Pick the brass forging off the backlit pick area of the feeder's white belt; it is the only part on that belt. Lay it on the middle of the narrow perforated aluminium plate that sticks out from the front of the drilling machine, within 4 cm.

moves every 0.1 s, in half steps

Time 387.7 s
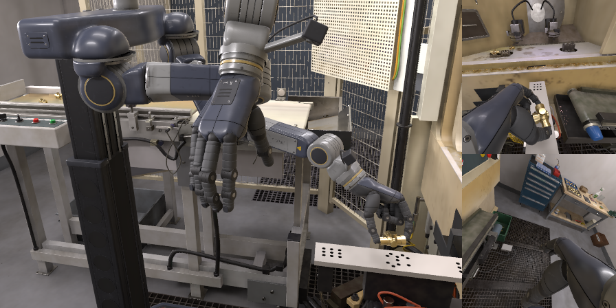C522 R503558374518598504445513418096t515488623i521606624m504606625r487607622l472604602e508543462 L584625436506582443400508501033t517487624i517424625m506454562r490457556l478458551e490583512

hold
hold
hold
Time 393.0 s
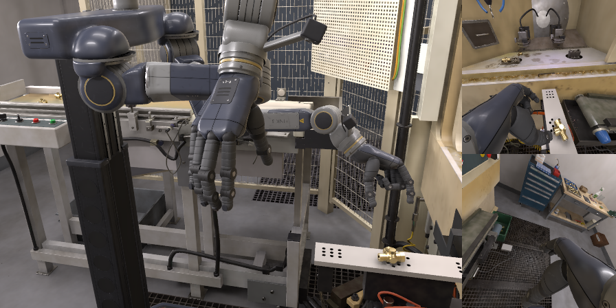C522 R503557375518598504445513418096t515488623i521606624m504606625r487607622l472604602e508543463 L587611450506582443400508501045t515494624i515412626m506456574r490459566l479461560e487585512

hold
hold
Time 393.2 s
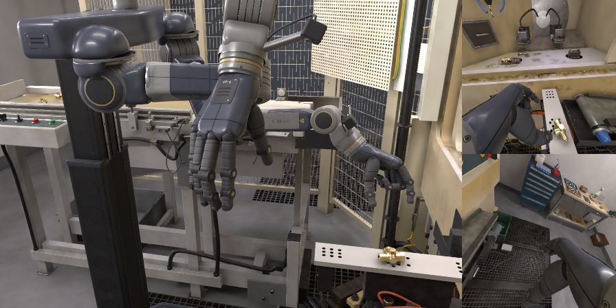C522 R503557375518598504445513418096t515488623i521606624m504606625r487607622l472604602e508543463 L587611450506582443400508501045t515494624i515412626m506456574r490459566l479461560e487585512

hold
hold
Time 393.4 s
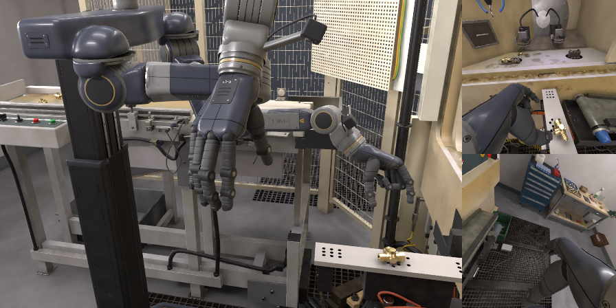C522 R503557375518598504445513418096t515488623i521606624m504606625r487607622l472604602e508543463 L587611450506582443400508501045t515494624i515412626m506456574r490459566l479461560e487585512

hold
hold
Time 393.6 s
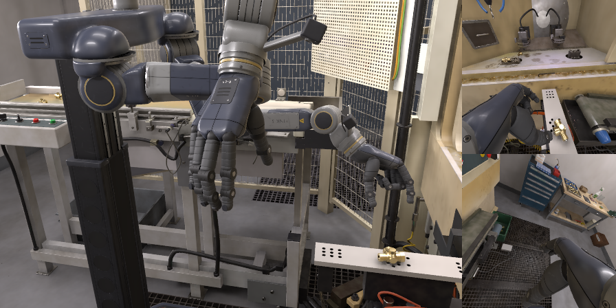C522 R503557375518598504445513418096t515488623i521606624m504606625r487607622l472604602e508543463 L587611450506582443400508501045t515494624i515412626m506456574r490459566l479461560e487585512

done
